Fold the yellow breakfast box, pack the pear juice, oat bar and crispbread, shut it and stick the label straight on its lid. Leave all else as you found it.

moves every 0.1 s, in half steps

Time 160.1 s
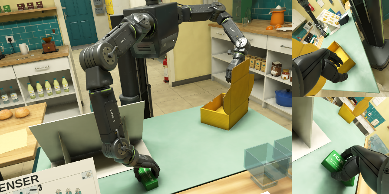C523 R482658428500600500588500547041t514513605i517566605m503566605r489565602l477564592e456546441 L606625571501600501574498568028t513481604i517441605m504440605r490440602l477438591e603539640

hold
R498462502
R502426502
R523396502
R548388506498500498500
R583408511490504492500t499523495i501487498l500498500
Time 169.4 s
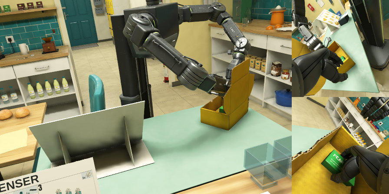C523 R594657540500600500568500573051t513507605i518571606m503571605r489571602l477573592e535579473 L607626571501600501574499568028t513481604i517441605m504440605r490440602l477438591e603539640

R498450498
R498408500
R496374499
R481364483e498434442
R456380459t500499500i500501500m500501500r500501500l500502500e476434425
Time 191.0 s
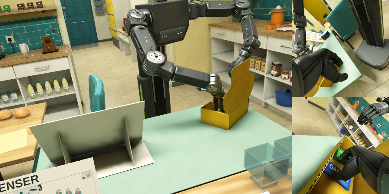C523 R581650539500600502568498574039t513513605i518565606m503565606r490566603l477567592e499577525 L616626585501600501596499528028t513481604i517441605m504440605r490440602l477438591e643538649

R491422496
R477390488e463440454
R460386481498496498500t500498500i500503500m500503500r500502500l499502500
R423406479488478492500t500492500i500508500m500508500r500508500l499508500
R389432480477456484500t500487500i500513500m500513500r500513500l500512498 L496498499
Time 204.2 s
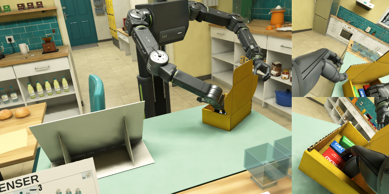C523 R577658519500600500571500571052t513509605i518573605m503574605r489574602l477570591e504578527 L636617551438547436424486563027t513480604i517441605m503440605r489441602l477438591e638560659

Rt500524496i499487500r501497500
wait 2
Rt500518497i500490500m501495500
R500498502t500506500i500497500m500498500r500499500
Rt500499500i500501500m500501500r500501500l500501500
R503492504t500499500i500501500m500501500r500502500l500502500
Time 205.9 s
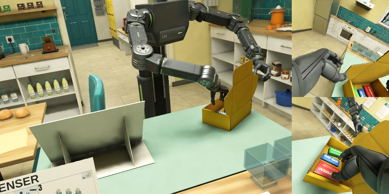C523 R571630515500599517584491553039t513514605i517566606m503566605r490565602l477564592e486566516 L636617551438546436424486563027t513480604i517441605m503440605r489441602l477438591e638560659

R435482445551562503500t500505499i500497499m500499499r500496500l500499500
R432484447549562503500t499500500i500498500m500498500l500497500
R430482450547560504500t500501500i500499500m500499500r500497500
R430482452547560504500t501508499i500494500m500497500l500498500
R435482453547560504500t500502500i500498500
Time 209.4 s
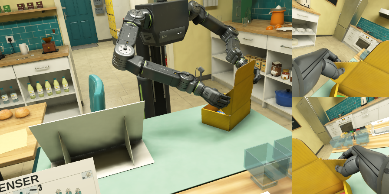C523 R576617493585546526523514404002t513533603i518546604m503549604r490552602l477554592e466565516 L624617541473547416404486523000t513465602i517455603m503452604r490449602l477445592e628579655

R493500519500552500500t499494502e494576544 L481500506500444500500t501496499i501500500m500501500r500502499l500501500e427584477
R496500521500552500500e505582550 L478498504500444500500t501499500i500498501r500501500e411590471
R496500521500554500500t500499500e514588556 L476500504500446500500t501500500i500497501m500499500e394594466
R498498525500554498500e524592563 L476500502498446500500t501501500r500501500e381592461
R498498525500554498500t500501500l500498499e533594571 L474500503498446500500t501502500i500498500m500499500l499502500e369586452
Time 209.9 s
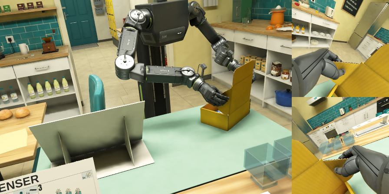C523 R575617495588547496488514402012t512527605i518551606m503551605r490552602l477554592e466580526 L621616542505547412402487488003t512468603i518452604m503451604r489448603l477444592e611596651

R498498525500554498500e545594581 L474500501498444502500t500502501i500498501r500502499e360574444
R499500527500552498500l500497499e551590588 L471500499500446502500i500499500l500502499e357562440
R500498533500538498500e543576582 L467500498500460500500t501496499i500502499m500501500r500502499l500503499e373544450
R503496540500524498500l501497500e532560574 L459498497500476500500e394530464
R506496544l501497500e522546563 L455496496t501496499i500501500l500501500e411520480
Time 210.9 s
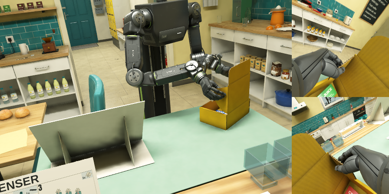C523 R576616507583547470460514409009t512533605i519555608m503554607r490551602l477553592e475602551 L610617541531548418410486458000t514462602i517450605m503449605r490453601l477446592e573610640

Rt503521490i498477492m501487495r500497499l500499500 Lm501515492l500502500
Rt505534478i497466485m501479491r500494498l500498500 Lt504471479i500526486m501516492l500502500
Rt506536472i497464483l501497500 L488500490t505470477i500524488m501515493l500502500
L488498490496506503500
R511504514t506532475m504480491r501494498l500498499 L486500492l500502500
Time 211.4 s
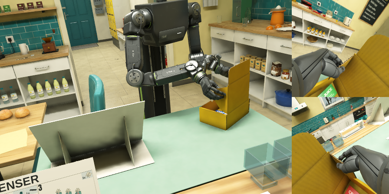C523 R576616507583547470460513409000t513542601i518555608m500554607r489551602l477551592e476602552 L609617541532548418410488458000t515461601i517448605m504448605r490453601l477449592e571610640

R500508524l500498499 L478506502
R488514537 L468514514
R480520546 L460522524l500502499
R476526549 L456528526
R478532549e469504522 L458536526
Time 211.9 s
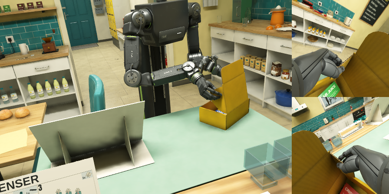C523 R572618512583546469460512409000t513542601i519555608m500554607r490551602l477549591e471603555 L605619545532547418410488458001t514461601i517448605m505447606r490452601l477452591e569610645

R480538546e471504519 L460540524
R482544544e473504519 L461546521
R483548542e475504521 L465550519
R486550537 L470554516
R490550532 L474552513
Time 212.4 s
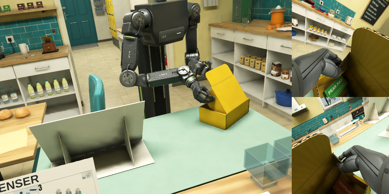C523 R567624518583546469460512409000t513542602i519555608m500554607r490551602l477549591e465604560 L600626550532546417410487458001t514461601i517447605m505448606r490454601l477452591e566610651

R496542525 L481542507
hold
R508514513
Lt504471478m499513493r500502500
hold
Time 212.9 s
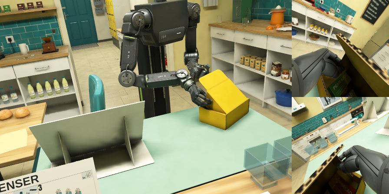C523 R564630520583546469459512409000t513541602i519555607m500553607r490549602l477549591e464605562 L597632552531546417410487459000t515461601i517447605m505449606r490456600l477452591e565610653

hold
hold
R507502507t503519489i498481494m502491496r500498499
R505500505t499500500i500499500m500500501r500501500 Li499526488m500512495r500502499
R503498504t500499500i500501500m500501500l500501500
R500496500t500499500i500501500m500502500r500502500l500502500
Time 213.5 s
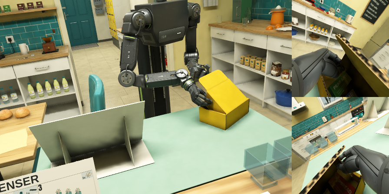C523 R564630521584546471461513409005t513539602i519558608m500555608r490550602l477549591e463605562 L597632552531547417410487459000t515461601i518448605m505450605r490457600l477452591e565610653

R498494498502496500500t500498500i500500499m500502499r500502500l500503500
R494492499t500501499i500497499m500499499r500499500l500501500
R475480507t500494501i499502499m500503499r500505500l500505500
R452470515t499485502i499504498m501507498r500508500l500510501e449486509
R421468510t499478502i499509497m502513497r500515500l499515501e420476519
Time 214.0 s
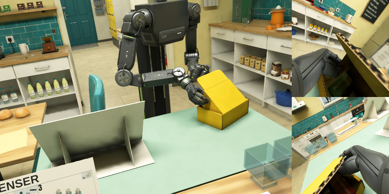C523 R560627522584547472462514409018t513530604i518561606m501561606r489557602l477558592e459603562 L597632551530547417410487460000t515462601i518450605m505451605r490456600l477452591e565610653

R400476496t499476501i499512498m501514498r500517500l499519501 Lt503470477i498523489m499510495
R398486474t500477501i500514500m502515500r500519500l500518498
R411492459498496502500t500479500i500513501m502513501r500517500l500515496
R441488456493488507500t500487500m501507500
R469482463489476516500i500504500r500503500l500504498
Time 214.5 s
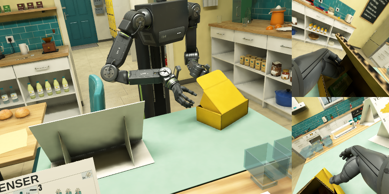C523 R543624516584548474465512407067t512500605i518579606m503579605r489581602l477579590e442595561 L597632551530547417409487460000t514462601i518450605m503452605r490456601l477452591e565610653

R491470471480462526500e467440429
R500460476475452533500e471430416
R503452481470446538500e474420411
R503446485469444540500
R504442489465442543500l499503499 Lm502508496r501504498
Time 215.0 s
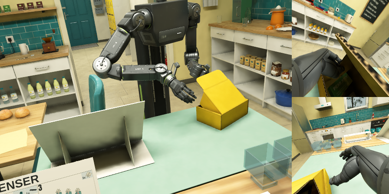C523 R542616512576564491496490401068t512499604i518580606m503579605r489580602l478578591e436582546 L597632551530547417409487460000t514462601i518450605m503452605r490456601l477452591e565610653

R505438493463444541500
R506436497460448540500
R509432503456456536500
R523424516449464532500
R540416529442470529500 Lm500508497r500503499
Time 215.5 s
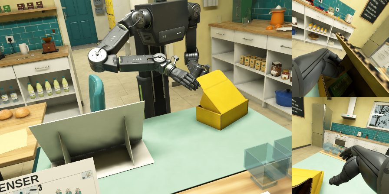C523 R544604512560580491532466412068t512499604i518580606m503579605r489580602l477581589e435569535 L597632551530547417409487460000t515462601i518450605m505451605r490456600l477452591e565610653

R559412546438474526500
R573414558435474522500e575544474
R583430566438474515500e586554480
R586452572445470510500 Lt503469476r501504498
R591476577454466504500
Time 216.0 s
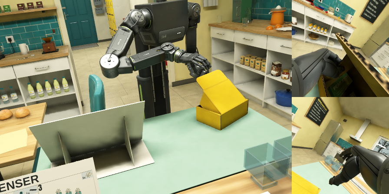C523 R557591521553579470550442436068t512499604i518580606m503579605r489580602l477581589e448576531 L597632551530547417409486460000t515462601i518450605m505451605r490456600l477452591e565610653

R595494585464462501500
R603510595471458497500e585552507
R608522604477456496500e589548510
R614538614482452493500e590546516
R612548612486452492500e587542521
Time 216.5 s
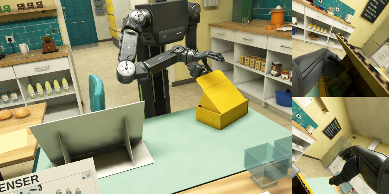C523 R580593541564571471564430468068t512499604i518580606m503579605r489580602l477581589e466587532 L597632551530547417409487460000t515462601i518450605m505451605r490456600l477452591e565610653

R581540587493462493500e562530517
R546524553e534516510 Lm500507497
Re513506504
hold
hold
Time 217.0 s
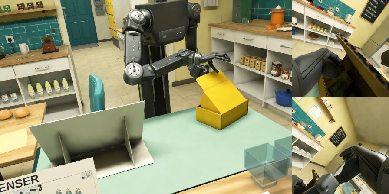C523 R588597550569569478566428479068t512499604i518580606m503579605r489580602l477581589e474591535 L597632551530547417409487460000t515462601i518450605m505451605r490456600l477452591e565610653

hold
R496504503500498502500 L500498502t501474483i498518492m500505498r500503499
R491508506500496502500 L501496504t500491496i499506498m500502500r500501500
R489512508500494502500 L503494506t500501500i501500500m500499500r500499500e511500506
R488512510500492502500 L503494508i502498500r500499500l500498500
R488512510500492502500 L504492509t500501500i501498500m500498500r500498500l500497500
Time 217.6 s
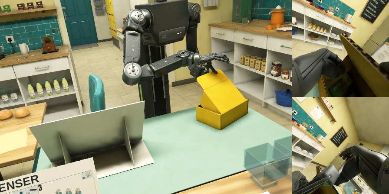C523 R587599551568570480567429480068t512499604i518580606m503579605r489580602l477581589e472590534 L597632552529547417409486461002t515464602i518449605m505450605r490454601l477452591e566610653

R488512510500492502500 L502490512t500499499i501500500m500500499r500500499l500499500
L497478531t500502499i501497500m500497500r500498500l500497500
R493506505 L494468554t499512501i500491500m500491500r500493500l500491501
Rt501497500 L499468582t499523502i499486500m499486500r500481501l498485501
L512476599t499528501i499485500m499486500r500483501l499485501e489478596
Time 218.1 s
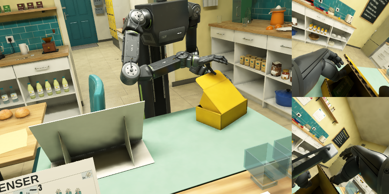C523 R585600552569571482568429482066t512501605i518580606m503579605r489580602l477581589e470590534 L597628559529547416409486461022t514476603i518440605m505441605r490445601l477442592e566609661

Rt501496500 L541486592500502500500t499525500i499491500r500487501l500489500e494474592
Rt501496499 L566492573500506502500t499508500i500497500l501494500e502476577
L582492538499518506500t499497501l501497500e543478557
R498502502500502502500 L585490507498534511500t500493501e589478541
R492522512501510506500 L581486477497550517500e640468532
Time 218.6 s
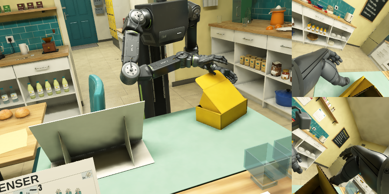C523 R585600552569571482568429482068t513500605i518580606m503579605r489580602l477581589e470590534 L607626571523548415407484466048t512493604i518432605m504432605r490432602l477430592e571605675

R482544524504522509500t500496499 L576484460496562521500e677452521
R475562533503530508500 L568482449496570523500
R472572534501536504500 L559482443496574525500
R471578530498538498500 L549484434499574527500
R472582525497538494500t501498500e492550591 L541490425499572527500
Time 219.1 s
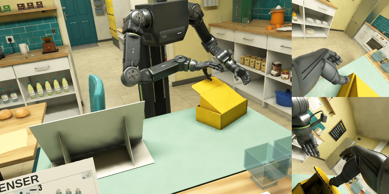C523 R581612557561574471567432469069t512498604i518580606m503579605r489580602l477581589e469598546 L619624560473545415406468513045t513490605i518432605m504432605r490432602l477430592e606593675

R475582519497540492500e499542586 L535496414503566528500
R480580514497540492500 L531502403505562528500
R483576509495538495500 L532506397511554525500
R487572506495538497500t501499500 L536506394512548520500e568434349
R489564506497534496500 L529506393513546518500e521478348
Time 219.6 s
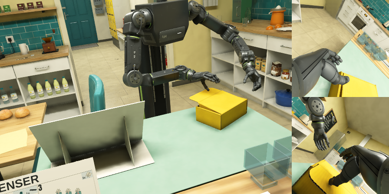C523 R577627558554570454554429455070t513498604i518580606m503579605r489580602l477581589e470606561 L623625542433538436427451547045t513490605i518432605m504432605r490432602l477430592e631575653

R491544506498524498500 L502508390516546521500e484510342
L466512392516546523500e462520336
R496510503500506500500t500499501 L420516405516540521500e453518354
R498504500t500498500 L391522424515532516500e453514387
L389528459502520502500e465518443
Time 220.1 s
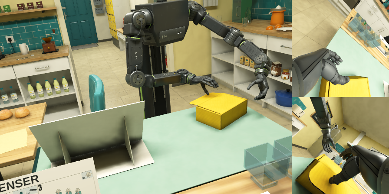C523 R576633559550570448548428450067t513500605i518580606m503579605r489580602l477581589e473608567 L616628523413532462451436559045t513490605i518432605m504432605r490432602l477430592e625578624

L406528488490510490500
Rt500496499 L428526507481504485500
R500502500 L442522515479502484500
R500508498495500497500 L453520512481500487500
R499516496493500493500t500495499 L465516510486500488500
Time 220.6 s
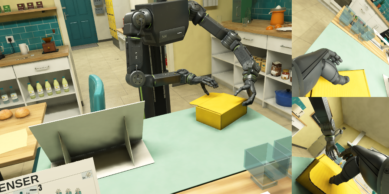C523 R576633559550569448548428450067t513500605i518580606m503579605r489580602l477581589e473607567 L601633522414536463449446567045t513490605i518432605m504432605r490432602l477430592e622582626

R501522496490500490500 L477510506
R505526493488498488500
R506526489488498488500
R509526484488498488500
R513524479488500488500t500496500
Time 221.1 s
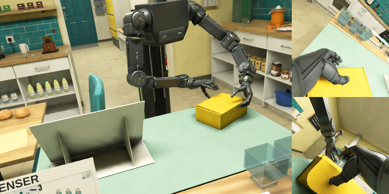C523 R577637558554562443542421455069t513498604i518580606m503579605r489580602l477581589e475608567 L598635523415537462447450569045t513490605i518432605m504432605r490432602l477430592e622583627

R515522479488500490500
R509516484
R506510489
Rt500498500 Ll499501500
R501500494500500500500t500493499i500504500m501505500r500504500l500503498 Lr499500500
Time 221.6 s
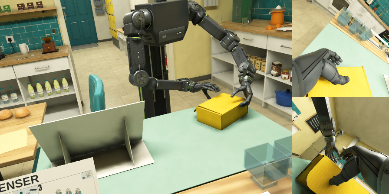C523 R579639556557557441539418459069t512498605i518580606m503579605r489580602l477581589e478608567 L598635523415537462447450569045t513490605i518432605m504432605r490431602l478429592e622583627

R492476503508500509500t501487497i500508499m501510500r500510500l500507496
R486448513515500516500t501486496i500508499 Ll499502500
R488418514520500519500t501488495
R495396507520500519500e478498492
R504386499520498519500t500499500e495500497
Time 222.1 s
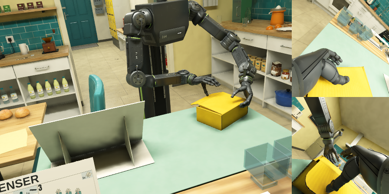C523 R577630557550568446546426451081t513484600i518588604m504589605r489590602l477585587e473608567 L599635523415537462447450569045t513490605i518432605m504432605r489431602l477430591e622583627

R510384490519498517500t501504502e509506515
R517386481520500519500t501506503e525510536
R523390469520500521500t499505502e548510532
R531394460522500522500e577506521 Ll499501501
R535404455522500522500e591502518
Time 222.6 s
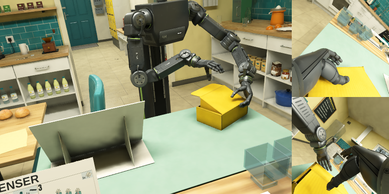C523 R581608553540581457556442441081t513489603i518588605m504589605r489590602l477585587e479609571 L598635523415537462447450569045t513490605i518432605m504432605r489431602l477430591e622583627

R527430467517498515500e574500515
Re545498510
hold
Ll500501500
hold
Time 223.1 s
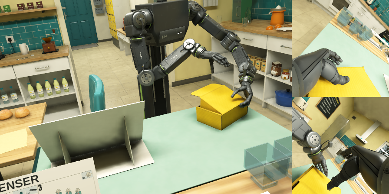C523 R584600549534587464560450437081t513490603i518588605m504589605r489590602l477585587e488609573 L599635523415537462447450569045t513490605i518432605m504432605r489431602l477430592e622583627

hold
hold
R480532524510500510500e487506543
R462564546520498521500e470508550
R452590560527498526500e460508550
R453596557525498524500e457504532 Ll500500499
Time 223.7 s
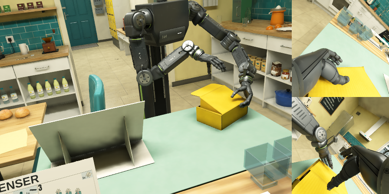C523 R580608554528592471564460434081t513490603i518588605m504589605r489590602l477585587e485610579 L599635523415537462447450569045t513490605i518432605m504432605r489431602l477430592e622583627

R463594543520498519500
R477588529515498514500
R484582515
R493572505 Ll500501500
R503550493 Ll500500501
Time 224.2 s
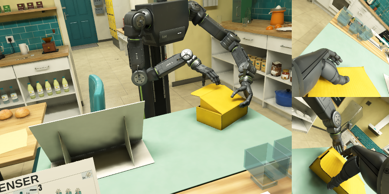C523 R575625560519596480568472432081t513490603i518588605m504589605r489590602l477585587e478610582 L598635523415537462447450569045t513490605i518432605m504432605r489431602l477430591e622583627

R511528484500500498500 Ll500501501
R513510483495500495500 Ll500500501
R508502486490500490500
R504498491487500486500
R501498496485500486500
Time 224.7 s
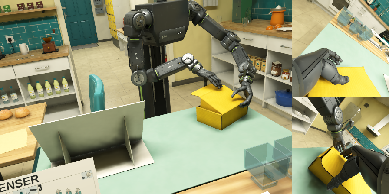C523 R578629558523595477566467433081t513488603i518588605m504589605r489590602l477585587e477610581 L599635523415537462447450569045t513490605i518432605m504432605r489431602l477429592e622583627

R501498496485500484500
R503500493483500485500 Ll499500500
R503500493483500483500t500504501 Lr501500500
R505502493483500483500
R505502493483500483500t500506502e488498492 Ll499502500
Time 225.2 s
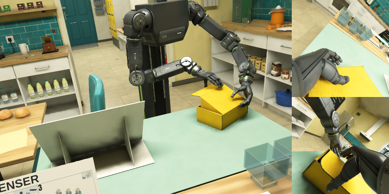C523 R579628556532589467562454437081t513487602i518588605m504589605r489590602l477585587e474610582 L599635523415537462447450569045t513490605i518432605m504432605r490431602l477428592e622583627

R504502491483498483500 Lr500501500
R508502488485498484500t500506502
R511502484487500486500t500507502 Ll499503500
R519506472t500507502
R529508460
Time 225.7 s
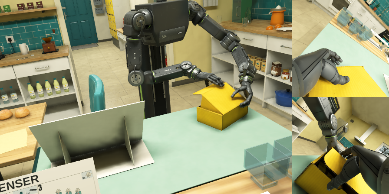C523 R581629554541582459557442442081t513490603i518588605m504589605r489590602l477586587e473610580 L599635523415537462447450569045t513490605i518432605m504432605r490431602l477429591e622583627

R536508453 Lr500502499l499503500
R538506450 Ll499504501
R529506460500500500500
Rt499507502i500494502 Lr500506500l498506501
Ri500492503m499499501 Lt497502500r500508500l498507502
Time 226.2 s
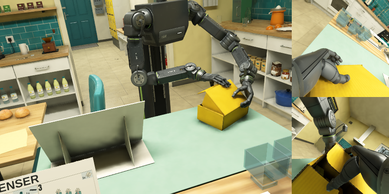C523 R586628547543580457556440443081t513487602i518596601m504590605r489590602l477588585e478610577 L599634522415537463448451570043t516487604i518432605m504432605r490427602l477425590e621583626

Rt499508502i500490504l499500500 Lt496503500r500509500l498508502
Rt499509502i500488505 Lt495504500r500510500l498508502
Rt499510502i500486505 Lt494504500r500511500l498510502
Rt499508502i500485505l499500500 Lt493505500r501512499l498510502
Rt498506501i500485505l498500500 Lr501513499l498511502
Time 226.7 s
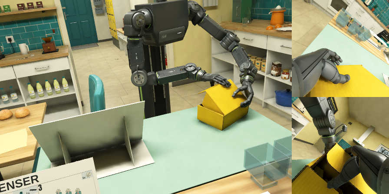C523 R586628547543579457556439444081t513491603i518592603m503590606r489590602l477589585e478610577 L599634522415537463448451570043t516487604i518432605m504432605r489427602l476426590e621583626

Rt498504501i500486505l498499501 Lt492505500l498511502
Rt498503501i500486505 Lt491505500r501513499l498512502
Rt498502500i500484505m501500500 Lt490505499r501514498l498512502
Ri500481506 Lt490505499l498513502
Ri500480506 Lt490505499r501514498l498514502
Ri500479506l500499501 Lt489505499r501514498l498514502
Ri500478507 Lr501514498l499515502
Ri500476507 Lt488504499
Rt497504501i500476507 Lt488504499l499515502
Ri500476506l500499500
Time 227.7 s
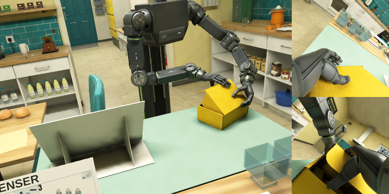C523 R586628547544579457555438444081t514490602i518593603m504589606r489590602l476588586e478610577 L599634522415537462447452570045t515490604i518432605m504432605r489431602l475429592e621583626

Ri499475506 Lt487503499r501513497l499515501
Rt496505501i499475506l501499501
Rt496505501l500501500 Lt487503499l500515501
Lt486502499l500516501
hold
Ri500474506 Lt486502498
